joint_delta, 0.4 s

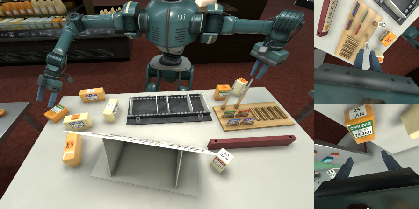R joints 93 82 -108 94 -124 39 48, 538 -538 118, 67 -21 -71, 29 96 0, 81. L joints 112 95 -91 122 100 -109 -26, 300 421 232, 0 0 -100, -81 -58 0, 18. Torso joints 420. Base. Camera 894 108 595, -67 -15 -73, -20 98 -2

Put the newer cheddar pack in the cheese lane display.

R461489490499445467562500 B500500500
